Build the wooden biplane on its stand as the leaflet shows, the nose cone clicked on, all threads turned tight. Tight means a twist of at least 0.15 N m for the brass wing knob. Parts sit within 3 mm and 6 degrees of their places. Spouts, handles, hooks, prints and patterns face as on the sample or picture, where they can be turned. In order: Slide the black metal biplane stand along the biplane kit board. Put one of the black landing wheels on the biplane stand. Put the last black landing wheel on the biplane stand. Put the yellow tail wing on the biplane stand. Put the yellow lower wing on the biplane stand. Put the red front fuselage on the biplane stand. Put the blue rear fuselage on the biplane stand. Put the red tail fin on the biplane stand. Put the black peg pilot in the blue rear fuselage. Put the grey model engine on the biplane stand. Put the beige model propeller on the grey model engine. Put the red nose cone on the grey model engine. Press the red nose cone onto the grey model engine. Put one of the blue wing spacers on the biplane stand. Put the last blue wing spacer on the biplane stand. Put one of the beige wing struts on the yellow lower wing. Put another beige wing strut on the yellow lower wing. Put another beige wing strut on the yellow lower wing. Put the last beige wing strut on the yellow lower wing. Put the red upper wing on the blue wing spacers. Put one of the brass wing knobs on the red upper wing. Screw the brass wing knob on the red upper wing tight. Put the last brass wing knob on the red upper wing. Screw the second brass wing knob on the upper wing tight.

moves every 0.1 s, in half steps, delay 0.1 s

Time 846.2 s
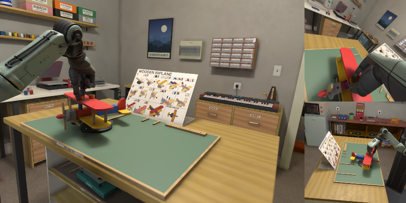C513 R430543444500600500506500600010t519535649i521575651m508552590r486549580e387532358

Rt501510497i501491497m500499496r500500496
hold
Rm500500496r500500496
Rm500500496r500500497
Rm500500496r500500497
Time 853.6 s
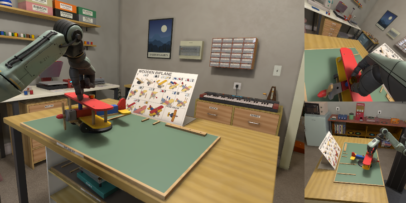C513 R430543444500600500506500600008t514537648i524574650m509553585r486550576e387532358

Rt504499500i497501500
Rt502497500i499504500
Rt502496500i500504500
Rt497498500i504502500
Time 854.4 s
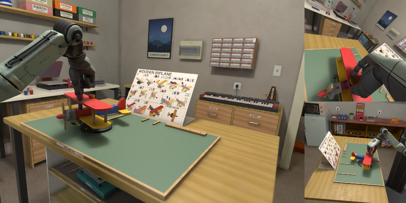C513 R430543444500600500506500600010t506535649i534575650m509553585r486550576e387532358

Rt502509499i498491498
Rt508510499i494490497
Rt510506500
Ri496493498
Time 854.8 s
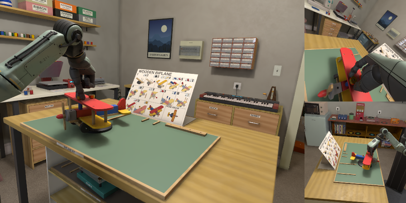C513 R430543444500600500506500600000t504543648i535569650m509553585r486550576e387532358

Rt509505499i495493498
Rt510505499i494493498
Rt511505498i494493497
Rt512506498i494493497
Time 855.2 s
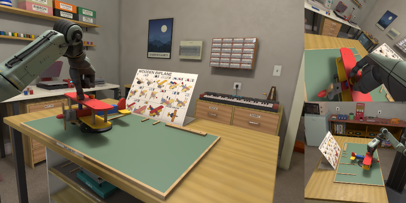C513 R430543444500600500506500600003t507540649i532571651m509553585r486550576e387532358

Rt512507497i493493496
Rt511508498i493492497
Rt510509497
Rt506499500i497500500
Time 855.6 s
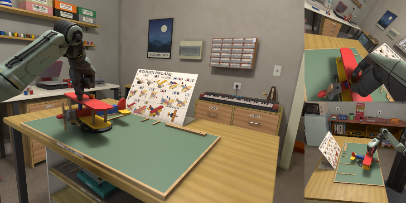C513 R430543444500600501506499600008t514537648i523575650m509553585r486550576e387532358

Rt505497500i499502500
Rt504496500i499505500
Rt500497500i502503500
Rt492500500i507500500
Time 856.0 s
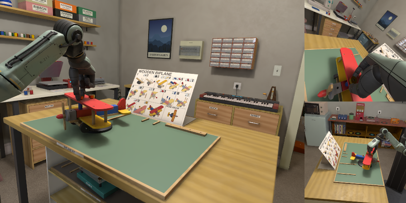C513 R430543444500600500506500600014t519533648i521578651m509553585r486550576e387532358

Rt486504500i513496500
Rt485508500i514492500
Rt491509500i509492499
Rt499509500i501492499
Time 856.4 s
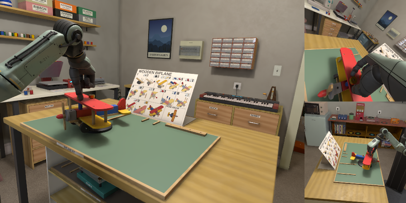C513 R430543444500600500506500600007t503537649i537573651m509553585r486550576e387532358

Rt506510499i495491498
Rt509510499i494490498
Rt509505500i495493498
hold
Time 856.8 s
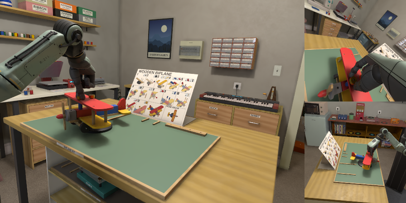C513 R430543444500600500506500600000t504544648i535569651m509553585r486550576e387532358

Rt510505499i495494497
Rt511505499i494494497
Rt513505498i493494496
Rt513505498i493493497
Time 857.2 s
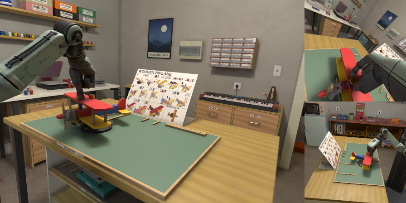C513 R430543444500600500506500600002t506541648i531572651m509553585r486550576e387532358

Rt514506498i494492497
Rt514508498i495491497
hold
Rt508496500i498503500
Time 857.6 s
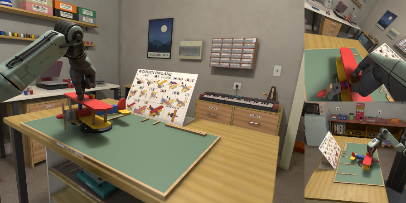C513 R431543445500600501506499600005t512539648i523573650m509553585r486550576e387532358

Rt507493500i499506500
Ri500506500
Rt497498500i505502500
Rt489502500i511498500
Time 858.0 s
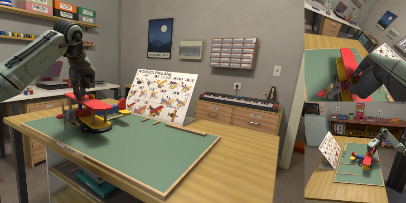C513 R430543444500600500506500600015t519532648i522579650m509553585r486550576e387532358

Rt484507500i514493500
Rt487509500i511492500
Rt495509500i504492499
Rt504510500i497491499
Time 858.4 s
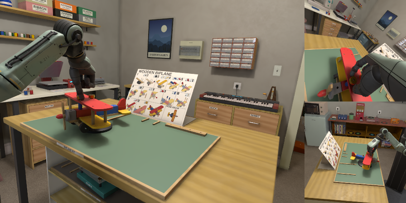C513 R430543444500600500506500600004t502539648i538572650m509553585r486550576e387532358

Rt509510500i494490498
Rt509505500i495493498
Rt509504500
Rt509504499i496494497
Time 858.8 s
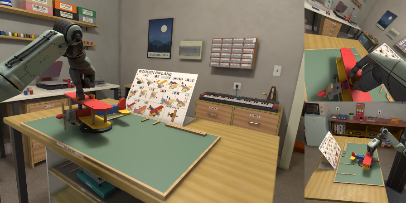C513 R430543444500600500506500600000t505544649i534568650m509553585r486550576e387532358

Rt510504499i495495497
Rt512504498i494495497
Rt513504499i493495498
Rt514504499i493494498
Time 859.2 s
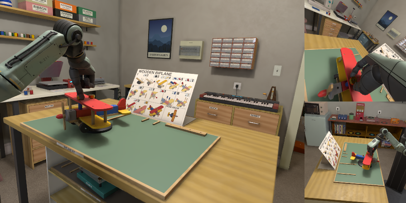C513 R430543444500600500505500600002t507541647i529571650m509553585r486550576e387532358

Rt515506499i494493498
Rt515507498i495492497
Rt510506498i498492497
Rt508501500i499497499
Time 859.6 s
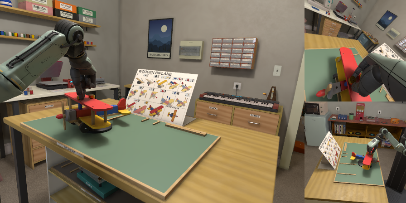C513 R431543445500600501506499600004t512540647i521573650m509553585r486550576e387532358

Rt508494501i500504500
Rt508492501i500506500
hold
hold
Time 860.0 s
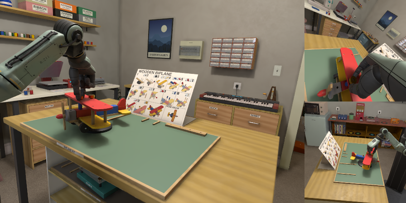C513 R430543444500600500506500600014t519532648i521578650m509553585r486550576e387532358

hold
hold
hold
Ri499501500m499500502r500499503
Rt500500501m499499504r500499504
